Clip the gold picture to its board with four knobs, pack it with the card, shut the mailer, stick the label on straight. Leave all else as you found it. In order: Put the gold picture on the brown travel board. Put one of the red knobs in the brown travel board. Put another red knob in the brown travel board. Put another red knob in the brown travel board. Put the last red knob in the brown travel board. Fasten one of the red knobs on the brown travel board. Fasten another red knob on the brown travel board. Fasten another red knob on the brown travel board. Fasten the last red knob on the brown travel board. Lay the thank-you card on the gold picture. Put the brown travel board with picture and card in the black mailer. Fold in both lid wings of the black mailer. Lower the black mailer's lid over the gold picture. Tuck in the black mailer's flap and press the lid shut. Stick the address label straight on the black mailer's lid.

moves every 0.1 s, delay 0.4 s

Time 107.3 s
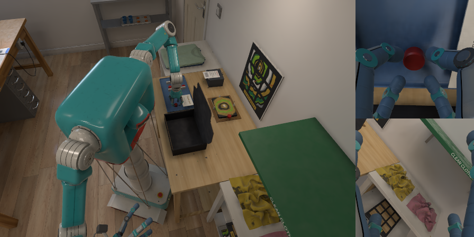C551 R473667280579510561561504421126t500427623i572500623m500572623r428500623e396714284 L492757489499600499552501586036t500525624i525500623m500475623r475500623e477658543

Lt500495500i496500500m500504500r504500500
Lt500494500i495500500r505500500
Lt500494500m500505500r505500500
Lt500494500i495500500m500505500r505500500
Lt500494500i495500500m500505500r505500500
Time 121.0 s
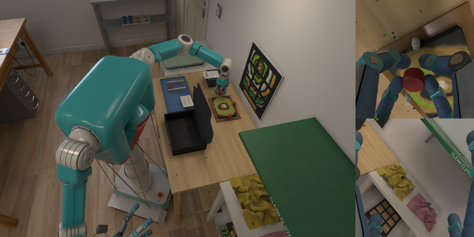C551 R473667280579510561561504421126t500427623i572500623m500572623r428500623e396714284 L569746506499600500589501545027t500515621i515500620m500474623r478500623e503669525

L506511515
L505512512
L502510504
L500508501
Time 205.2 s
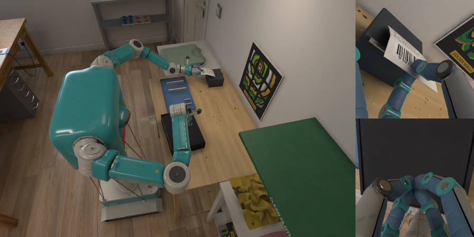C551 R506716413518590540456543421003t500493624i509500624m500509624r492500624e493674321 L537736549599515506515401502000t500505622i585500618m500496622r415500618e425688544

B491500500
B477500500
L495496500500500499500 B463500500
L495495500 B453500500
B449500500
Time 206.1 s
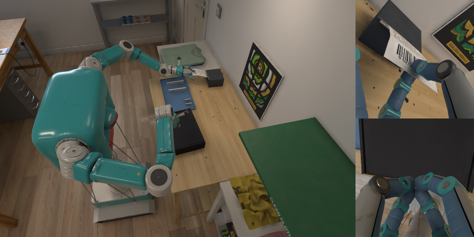C551 R487716410518590540456544421003t500492622i508500622m500508622r493500622e478674319 L519736547599514506514401502000t500505622i585500618m500496622r415500618e409688541

hold
hold
hold
hold
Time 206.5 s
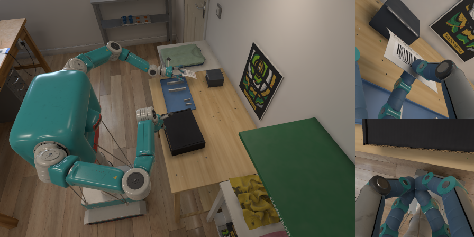C551 R471715408518590540456544421003t500492622i508500622m500508622r493500622e459674316 L502735544599514506514401502000t500505622i585500618m500496622r415500618e391688538

hold
hold
B500500500
hold
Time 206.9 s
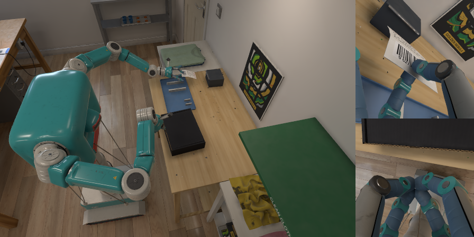C551 R471716408518590540456544421003t500492622i508500622m500508622r493500622e458674315 L502736544599514506514401502000t500505622i585500618m500496622r415500618e390688538

hold
hold
hold
hold
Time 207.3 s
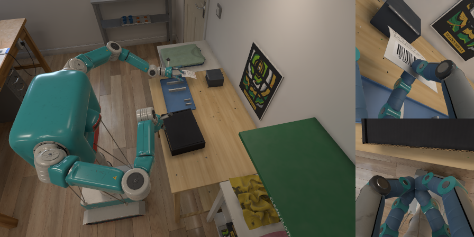C551 R471716408518590540456544421003t500492622i508500622m500508622r493500622e458674315 L502736544599514506514401502000t500505622i585500618m500496622r415500618e390688538

hold
hold
hold
hold
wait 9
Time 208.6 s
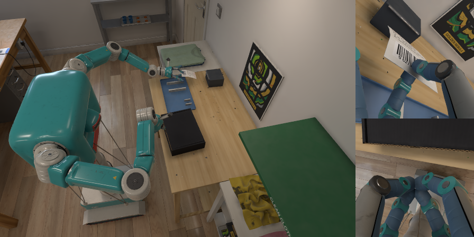C551 R471716408518590540456543421003t500492622i508500622m500508622r493500622e458674315 L503736544599514506514401502000t500505622i585500618m500496622r415500618e390688538

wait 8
R508499502 L497495477
R516500503 L495492455500499500500
R519501503 L493492448500498501500e505491500
R519501504 L493493448500498501500e511491497
R519500505 L493494448500498501500
R520500504 L493494448500498501500
R520500503 L493494448
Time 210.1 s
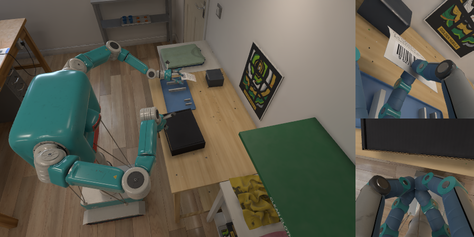C551 R476716408518590540456543421003t500492622i508500622m500508622r493500622e458674316 L501734531599515507514401503000t500505622i585500618m500496622r415500618e389687538

R519500504 L494494447500499501500
R519500504 L494494448500498501500
R519501504 L493495449
R519501504 L493495448499499500500e524510479
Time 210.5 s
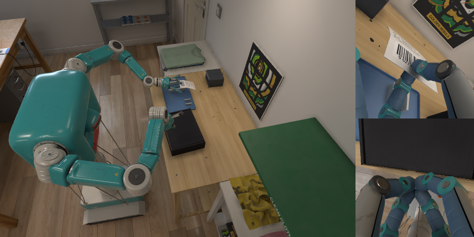C551 R485717410518590540456543421003t500492622i508500622m500508622r493500622e459674320 L499732508598516510516401503000t500505622i585500618m500496622r415500618e394685536

R519500504 L493495448499498501500
R519500504501500500500 L494496448500498501500
R519500504 L494497448500498500500
R519500504500500500500 L493498448500498500500
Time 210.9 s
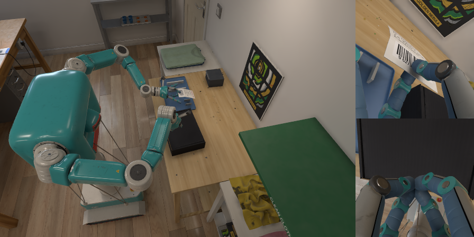C551 R494718412518590540456544421003t500492622i508500622m500508622r493500622e459675324 L497731485598517512517402504000t500505622i585500618m500496622r415500618e403689530

R519500504 L493499448500498501500
R519500504 L494499448
R519500504 L494500448500498500500e519512455
R519500504 L494501448500498500500
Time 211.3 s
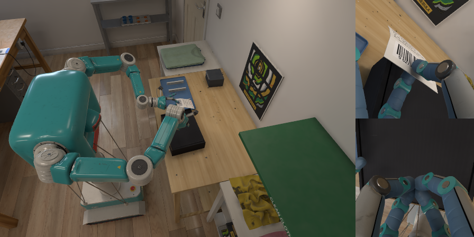C551 R503719414518590540456544422003t500492622i508500622m500508622r493500622e459675329 L494730461597518515518402505000t500505622i585500618m500496622r415500618e414695518

R517500504 L494501452500498501500
R510500502500500500500 L496500471
L498499490
hold
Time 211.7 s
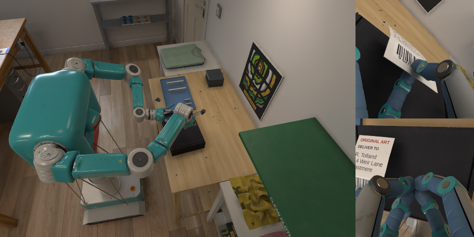C551 R512719416518590540456544422003t500492622i508500622m500508622r493500622e459675336 L492731438597519518519402505000t500505622i585500618m500496622r415500618e423702499

R499498500
hold
hold
hold
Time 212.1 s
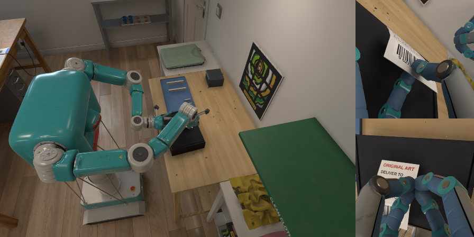C551 R516720416518590540456544422003t500492622i508500622m500508622r493500622e459675341 L491731428596520519520402505000t500505622i585500618m500496622r415500618e426705486

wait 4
R497509509 L499502500499500501500
R495520519 L500506500499500502500
R493525523 L500508501499500503500
R494523521 L499507500499500504500
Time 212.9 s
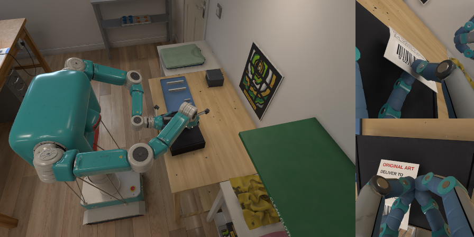C551 R516720416518590540456544422003t500492622i508500622m500508622r493500622e459674341 L491731428596520519520402505000t500505622i585500618m500496622r415500618e426705487

R494521517 L499506499499500505500
R495519515500500499500 L499505499498500505500
R496518513 L499504500498500505500
R496518510 L499503500499500505500
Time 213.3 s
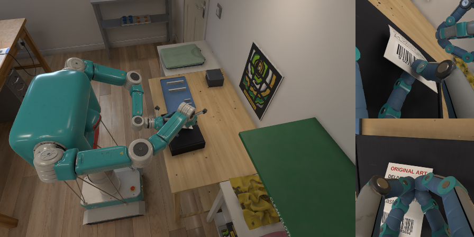C551 R515729424518590540456544422003t500492622i508500622m500508622r493500622e457678348 L491735428595524519523403507000t500505622i585500618m500496622r415500618e425706487

R497516505 L499501500
R498514501
R500511500 L500499500
R499508500 L501499500
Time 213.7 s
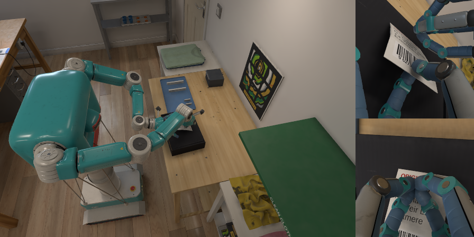C551 R513738430519590540456544422003t500492622i508500622m500508622r493500622e454682356 L491738428593532518531405509000t500505622i585500618m500496622r415500618e425706487

hold
R499502499
hold
hold
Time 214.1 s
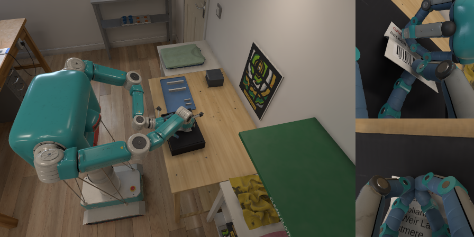C551 R513744431519590540456544422002t500492622i508500622m500507621r493500622e452685359 L491738428593533518532406509000t500505622i585500618m500496622r415500618e425706487

hold
hold
hold
L499498499
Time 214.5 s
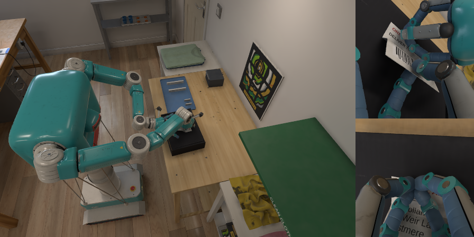C551 R513745431519590540456544422002t500492622i508500622m500507621r493500622e452686360 L492738428593533518532406509000t500505622i585500618m500496622r415500618e425706487

hold
hold
hold
Rr504500498
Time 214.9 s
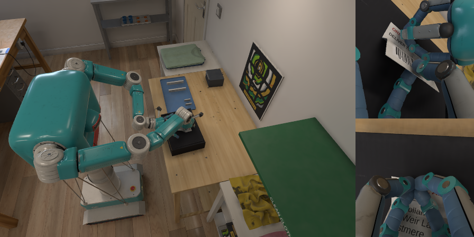C551 R513745431519590540456544422002t500492622i508500622m500507621r493500622e452686360 L492738428593533518532406509000t500505622i585500618m500496622r415500618e425706487

hold
hold
hold
hold
hold
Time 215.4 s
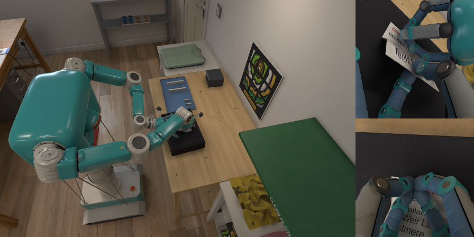C551 R513745431519590540456544422002t500492622i508500622m500507621r493500622e452686360 L492738428593533518532406509000t500505622i585500618m500496622r415500618e425706487

hold
Ri497500498
hold
Ri497500499m500499499
hold
hold
hold
Ri497500499
hold
hold
hold
hold
hold
Ri496500499
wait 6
R499497500 Lt500495497m500508495
R497494499500500501500 L498498499t500499500m500501500
R491493497499499504500 L497497500t500501500m500499500
R485495496498499506500 L497497500t500503500m500497500
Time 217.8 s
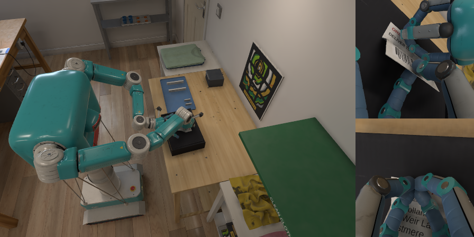C551 R513745431519590540456544422002t500492622i507500622m500508621r493500622e452686360 L492738428593533518532406509000t500505622i585500618m500496622r415500618e425706487

R489502497499499504500 L497498500t500504499m500496499
R496509498 Lt500507500i503500498m500492500r497500498
R499507500500500501500 Li505500496m500490501r495500496
Lt500504501i507500494m500491501r493500494
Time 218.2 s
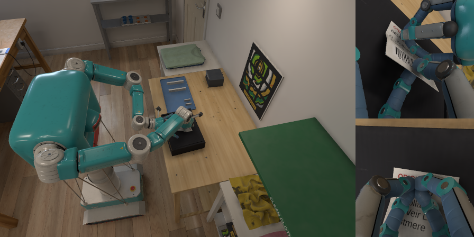C551 R510743430515591539455542421003t500492622i507500622m500508621r493500622e453685358 L491738427593533518532406509000t500506623i585500618m500495623r415500618e425706487

R498498500 L498499500i506500495m500492501r494500495
R497494500 L497498500
R493493498499500503500i497500498 L496497500t500501500
R489494497498499506500m500497499 L496497500r496500497
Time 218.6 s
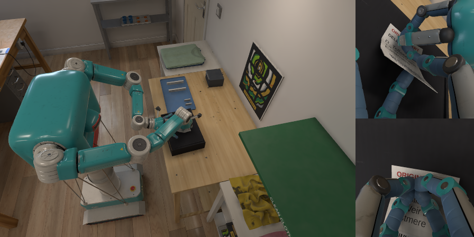C551 R509745430513591539454540421003t500492622i507500622m500508621r493500622e453686358 L490738427593533518532406509012t500513623i587500616m500487622r413500616e425706487

R491502498499499505500 L497498500i504500497m500501500
R496509500 Lm500503500r496500497
R499507500 L496498499m500504500r497500497
L493496499i503500497m500505499r497500497
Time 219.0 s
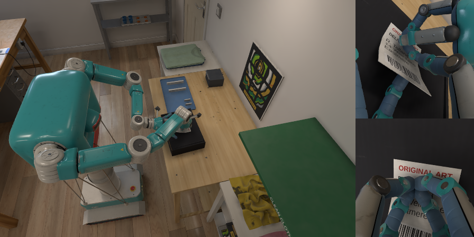C551 R507743429509592538453537420003t500492622i507500622m500508621r493500622e453685356 L489737427593533518532406509020t500514623i588500615m500481623r411500615e425706487

L488494498i503500497m500507498r497500497
Rm500499500 L482491497i503500497m500510497
R499498499 L478488501i507500494m500511496r496500497
R498493498 L478486507m500512495
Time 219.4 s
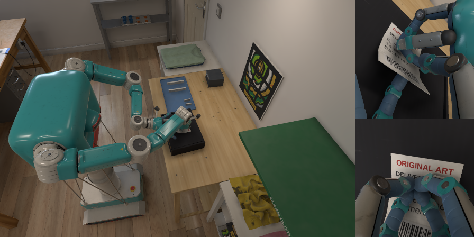C551 R505745429506593537453536419002t500492622i507500621m500507621r493500622e453686357 L488737427593533518532406509023t500515623i592500613m500478625r408500612e425707487

R490493497 L481486513i505500495m500507497
R482495495 L485487517i501500499m500499500r497500497
R487504495 L487487519r497500497
R495509498 L489487520
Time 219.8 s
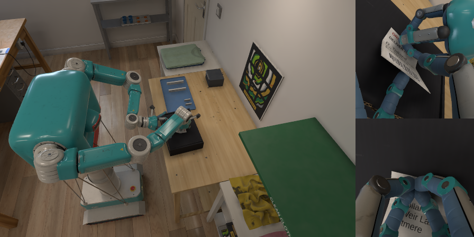C551 R505744429506593537453535419003t500492622i507500622m500508621r493500622e453686357 L481734427593533518532406509017t500515623i593500611m500485624r408500612e424707488

R498507501 L491488522r498500498
R499503500i498500499 L492488522
R499498500 L493488522
R497493500499500500500 L493489522r498500498
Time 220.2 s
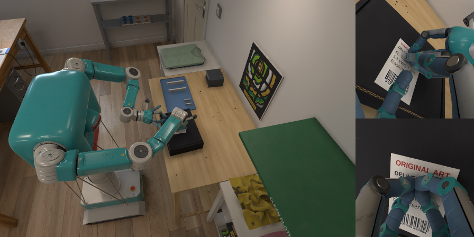C551 R500745427506593537453536419003t500492622i507500622m500508621r493500622e455686350 L475728435593533518532406509014t500515623i596500609m500487623r406500611e423705496

R490492497500500498500 L493489521
R484494495501501496500 L493489519
R487504496 L495492512r498500498
R495510499
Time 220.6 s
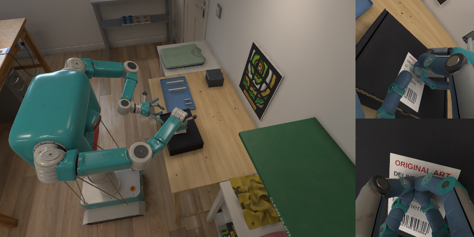C551 R500745428506593537453535419003t500492622i508500622m500508621r493500622e455687350 L472723445593533518532406509015t500515623i596500609m500486623r407500611e420701506

R499508500 Lr498500498
R499503500 Lr498500498
R499498500
R498492499
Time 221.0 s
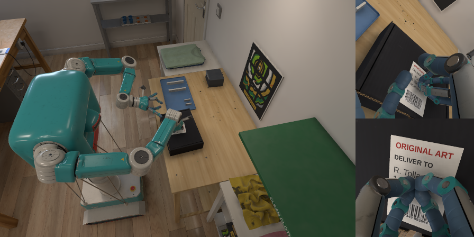C551 R495745426509592538453537420003t500492622i508500622m500508621r493500622e456687344 L469720451593533518532406509015t500515623i596500609m500486623r408500612e416698514

R491491497501500498500
R484494495501500496500 Lr496500497
R487504496
R495511499
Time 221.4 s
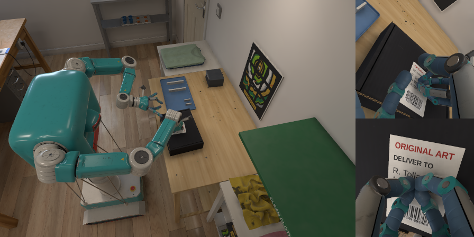C551 R495745426509592538453537420003t500492622i508500622m500508621r493500622e456687344 L469720451593533518532406509015t500515623i596500609m500486623r410500614e416698514

R499509501 Lr497500497
Lr497500497
Lr497500497
hold
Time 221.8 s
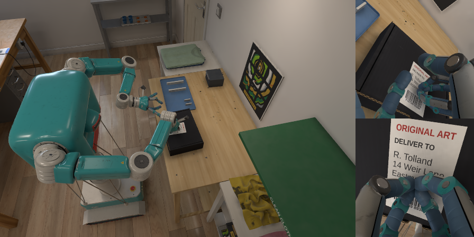C551 R490745425512592538454539420003t500492622i508500622m500508621r493500622e457687339 L469720451593533518532406509015t500515623i596500609m500486623r407500612e416698513

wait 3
L501500501
hold
Rt500503499
hold
hold
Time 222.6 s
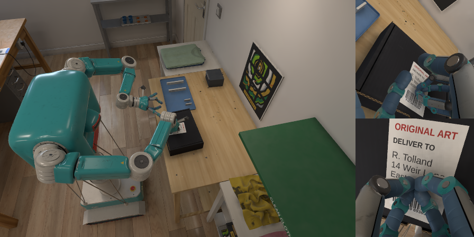C551 R490745425512591539455540420002t500492622i507500621m500507621r493500622e457688339 L469720451593533518532406509015t500515623i596500609m500486623r407500611e416698514

hold
hold
hold
hold
hold
hold
hold
hold
hold
Ri498500499
hold
hold
hold
hold
hold
hold
hold
hold
hold
hold
hold
hold
hold
hold
hold
hold
hold
hold
Ri499500499
hold
hold
hold
hold
Rm500500499
hold
Rr503500499
Ri498500500m500499500
hold
hold
hold
hold
hold
Rr503500498
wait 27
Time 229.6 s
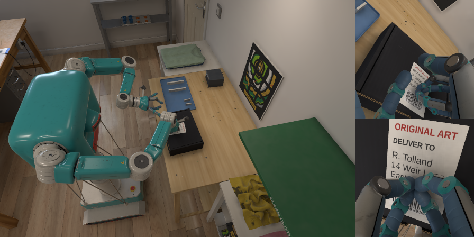C551 R490745425512591539455540420001t500493622i507500621m500507621r492500622e457688339 L469720452593533518532406509015t500515623i596500609m500486623r407500611e416698514

hold
hold
hold
hold
Rm500498500
hold
hold
hold
hold
Rm500499500
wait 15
R500495500
R500487500498501501500t500496501i506500502m500506502r497500501
R501484501495502502500t500480503i522500503m500523504r480500503
R501488502493502503500t500472501i536500501m500536502r466500501
R502492503492502503500t500470499i533500500m500533500r468500500
R502495502491502503500i521500499m500521499
R502496502491503504500t500490499i509500499m500509499r490500499
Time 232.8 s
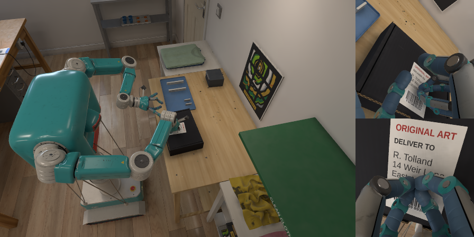C551 R491743425512592537454538420004t500492622i509500622m500509622r492500622e457686339 L470721452593533518532406509015t500515623i596500609m500486623r407500611e416698514

R502497502492503503500t500497500i502500499m500502499
R502499502492502503500r499500500
R502501502491502503500i499500500m500499500
R501502502491503503500
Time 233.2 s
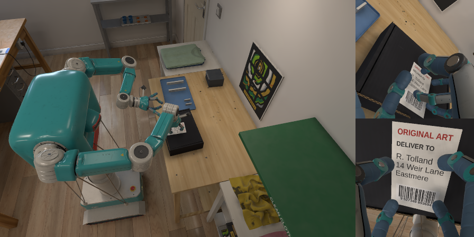C551 R492740426508596526450526418070t500460623i543500624m500543624r460500624e457682348 L470720452593533518532406509015t500515623i596500609m500486623r407500611e416698514

R502502502492503502500m500499500
R502505502493502502500i499500500r501500500
R501507502493502502500
R499507501496501501500
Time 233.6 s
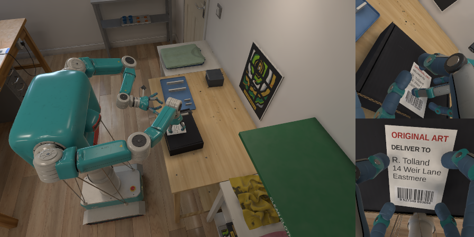C551 R493740426504599513445512417075t500457623i545500623m500545623r456500623e454679359 L470720452593533518532406509015t500515623i596500609m500486623r407500611e416698514

R499507500i499500500m500499500
R500507498
R499506499
R499506500
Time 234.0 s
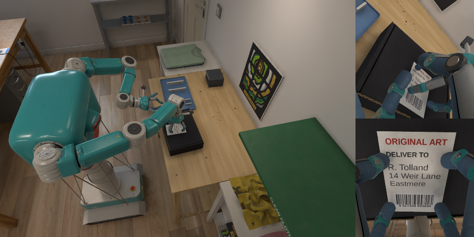C551 R494743427500600501442501419074t500457623i544500623m500544623r457500623e447679373 L470721452593533518532406509015t500515623i596500609m500486623r407500611e416698514

R499506499 L500499500
R499506499t500500501i499500501
hold
hold
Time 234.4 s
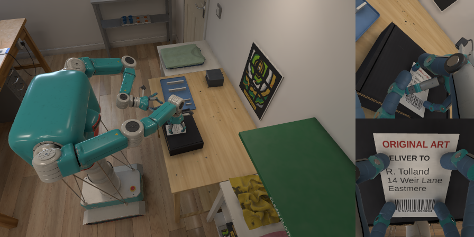C551 R494745427501600500442501419073t500457623i543500623m500543623r457500623e446680374 L469720452593533518532406509015t500515623i596500609m500486623r407500611e416698514

R499506499499498502500i499500501
R499506499499495502500
R498506499500494502500i499500501
R497506498500494502500t500498501
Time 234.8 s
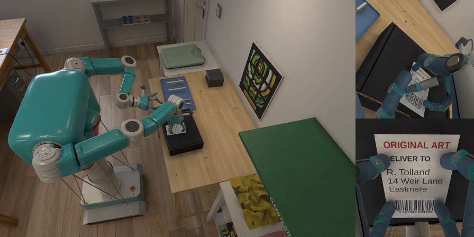C551 R494745427501600501442501419072t500458623i543500623m500543623r457500623e446680374 L469720452593533518532406509015t500515623i596500609m500486623r407500611e416698514

R497506499499494502500t500498501
R496506499499494502500t500498501i501500501
hold
R496507499500498502500
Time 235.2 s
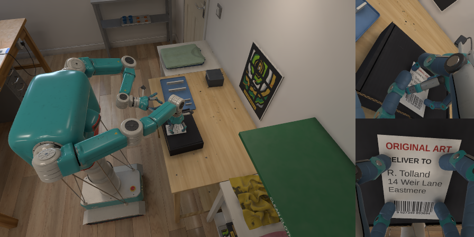C551 R495745427502600501448501415072t500458623i541500623m500543623r457500623e445680375 L469720451593533518532406509015t500515623i596500609m500486623r407500611e416698514

Rt500498500i502500501
hold
R496505500t500497500
R496500499i502500501
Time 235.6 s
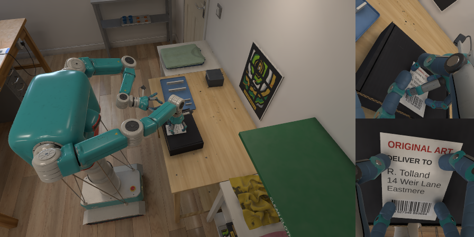C551 R495745427502600501452501412072t500458623i541500623m500543623r457500623e445680375 L469720451593533518532406509015t500515623i596500609m500486623r407500611e416698514

R495494499500501502500i502500501
R490493497500506501500t500501500
R484495496500510501500
R487504497500507501500i499500499
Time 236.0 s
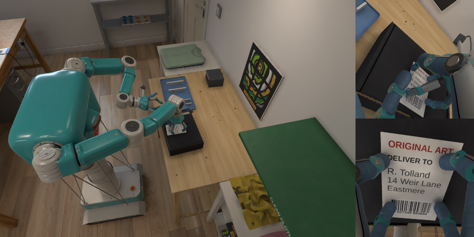C551 R494745427502600500453501412073t500457623i542500623m500543623r458500623e446680374 L469720451593533518532406509015t500515623i596500609m500486623r407500611e416698514

R494511499
R498508500
hold
hold
